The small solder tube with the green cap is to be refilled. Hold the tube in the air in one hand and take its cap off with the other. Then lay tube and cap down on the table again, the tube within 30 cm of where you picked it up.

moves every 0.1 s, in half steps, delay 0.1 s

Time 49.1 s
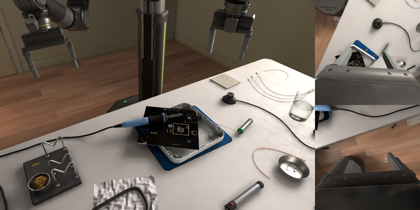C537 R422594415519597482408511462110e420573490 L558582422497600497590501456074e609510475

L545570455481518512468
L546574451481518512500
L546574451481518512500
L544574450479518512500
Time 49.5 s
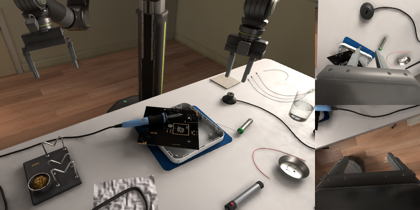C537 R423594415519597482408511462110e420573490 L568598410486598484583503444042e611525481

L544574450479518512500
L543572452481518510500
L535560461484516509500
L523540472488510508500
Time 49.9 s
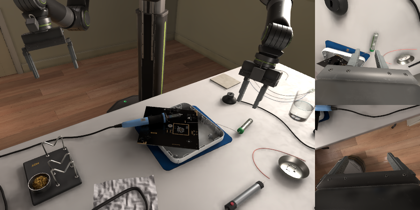C537 R423594415519597482408511462110e420573490 L578614400475593474574501433042e608544484

L512520484493506505500
L503504497496502501500
hold
hold
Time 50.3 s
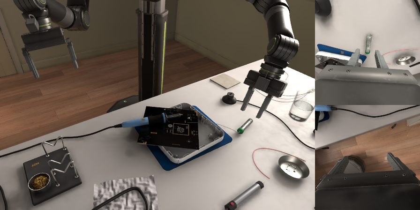C537 R422594415519597482408511462110e420573490 L579617398473592471573500431042e607547484

L500498502
hold
L498500502
R500498502 L498512500
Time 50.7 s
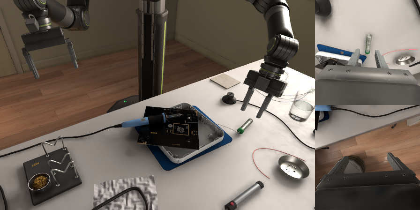C537 R423594415519597482408511462110e420573490 L579618398473592471573500431042e606548484

L498526500
L500540498
L500546498
L498536500
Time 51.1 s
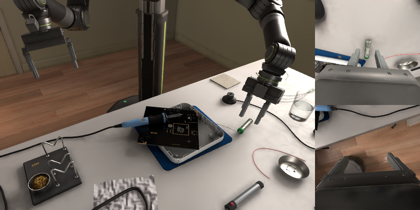C537 R423594415519597482408511462110e420573490 L579626397473592471573500431042e602556483

L497522503
L499508504500498498500
hold
L500498502500500500500
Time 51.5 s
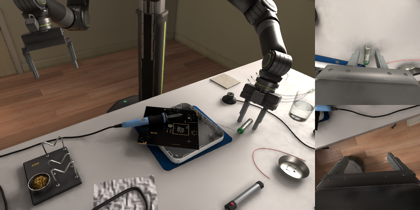C537 R423594415519597482408511462110e420573490 L579629397474592472573500432042e601559483

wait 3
R500498502500500500460 L500498502500500500468
R500498502500500500460
R500498502500500500460
hold
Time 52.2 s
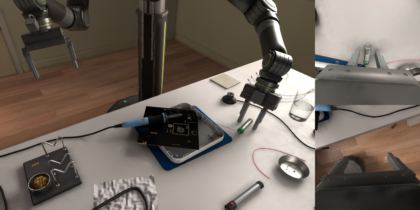C537 R423594415519597482408511462110e420573490 L579629397473592472573500432035e601559483

hold
R497498503498500500460
R497498503498500500460
R499500504500500500467
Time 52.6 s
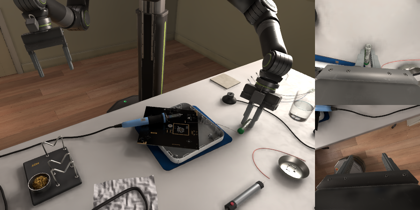C537 R422594415519596482408511462066e420573490 L579629397473592472573500432016e601559483

hold
hold
hold
R504496501498496500500 L496488501
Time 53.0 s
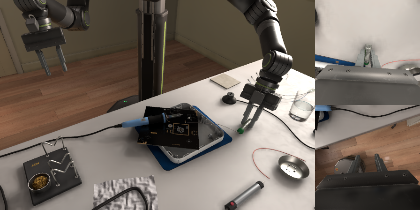C537 R423594415519597482408511462040e420573490 L579629397473592472573500432016e601559483

R509492498496488499500 L489476502498502500500
R513490495492482498500 L481456502498504500500
R520488492490478498500 L471432504498506502500
R524486491488472499500 L458420503500508502500
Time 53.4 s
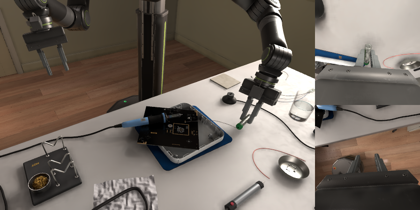C537 R426592413522595480414510450040e421573490 L575620397472592471571499430015e604552483

R527484490486468499500 L446422504500508502500
R527484488486466499500 L434430502498510502500
R527482488486466497500 L424440502498510502500
R529482488486466497500 L418450502498512502500
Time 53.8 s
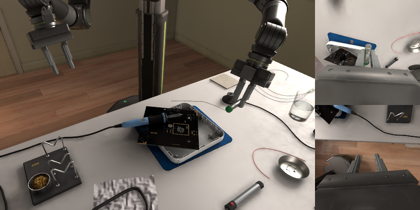C537 R432589410529593477429504429040e422571488 L561605397470591473566499425015e606546479

R529482490486466499500 L411462505498512502500
R529484490486466499500 L407472504498512502500
R529484490486466499500 L405478504498512502500
R531482490486466497500 L405480504497512503500
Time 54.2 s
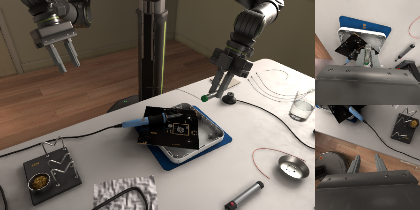C537 R439586407536590476450496413040e424569486 L541599397467591474559499419015e598555474

R529482490488466497500 L405480504497512503500
R529482490488466499500 L407478504498512502500
R529482490486466499500 L405478504498512502500
R529484490486466497500 L405480504498512502500
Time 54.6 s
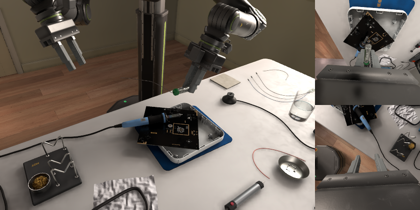C537 R446582404543587478475488404040e424565483 L520595397463589476551498414015e583569466

R528482492486466497500 L407480504498512502500
R528482492486466499500 L405478506498514502500
R528482492486466499500 L405478506498514502500
R528484492486466497500 L407480504498512502500
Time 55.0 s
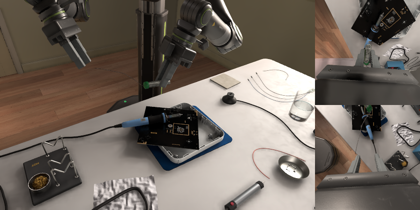C537 R452579401550585481501478402040e425560480 L499590398459589478542497409015e561579459

R528482492486466497500 L407480504498512502500
R526482493486468497500 L411480505498510502500
R524486495488472497500 L417482504498510502500
R519488496490478500500 L432484503498510502500
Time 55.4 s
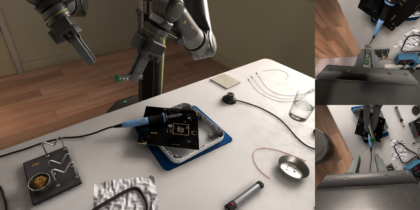C537 R458576399555582486524468408040e425554477 L480587398457588480535496406015e539583455

R515488497492482500500 L450488503
R510492500494486499500 L471492504500504500500
L487496503500502500500
R499498504500500500500
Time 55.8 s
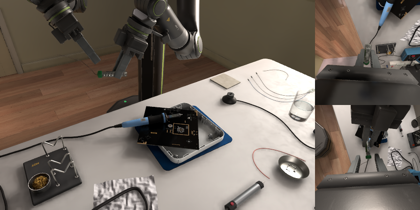C537 R460574398557581488533464413040e425550475 L472585398456588482531496405016e530583454

R499498504
hold
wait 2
R498498508 L499496504
R498496508
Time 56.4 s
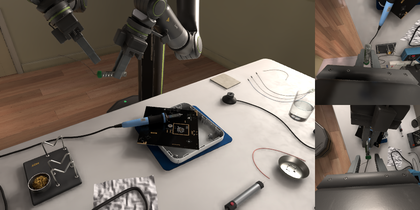C537 R460574398557581488532465412040e425551475 L472585398456588481531496405016e530583454

L499496504
hold
hold
R502508500
R505518497
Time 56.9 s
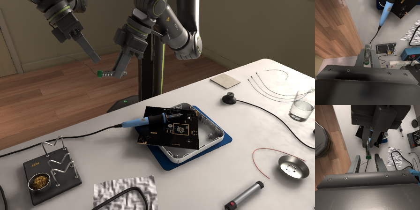C537 R460574398557581488532465412040e425551475 L472585398456588481531496405016e530583454

R508528493
R508534490
R508528493
R506516499
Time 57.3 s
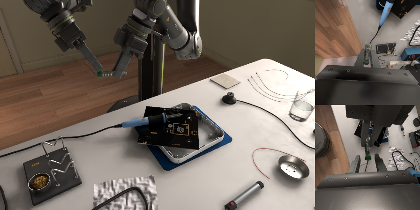C537 R462581396557581488532465412040e426549475 L472585398456588481531496405016e530583454

R502506502
R499500504
R499498504
hold
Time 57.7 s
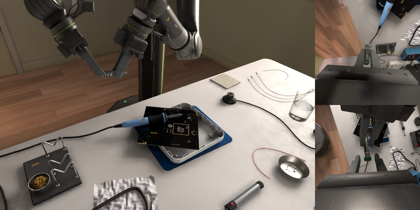C537 R463583395557581488532465412040e426549474 L472585398456588481531496405015e530583454

R499498504500498500474
hold
R499498506500500500500
hold
